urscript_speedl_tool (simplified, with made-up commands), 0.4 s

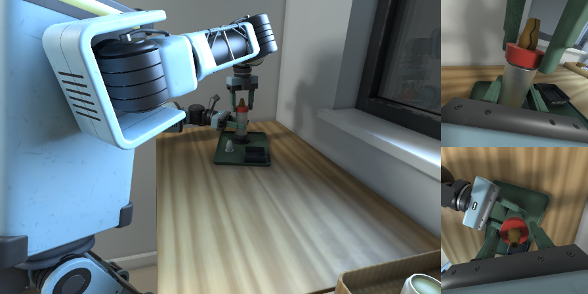R 82 274 977, 1 100 0, 93 -1 38, 63. L 92 342 974, 94 10 -32, -33 0 -95, 47. Base. Camera 421, 0 41 91, 100 1 0

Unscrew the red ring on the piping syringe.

right: speedl(in_tool([0.000, 0.000, 0.000, 0.00, 0.00, 0.12]), a=5)
right: rq_move(161)
left: speedl(in_tool([0.000, 0.000, 0.000, 0.00, 0.00, 0.00]), a=5)
left: rq_move(168)
set_base([0.000, 0.000, 0.000])
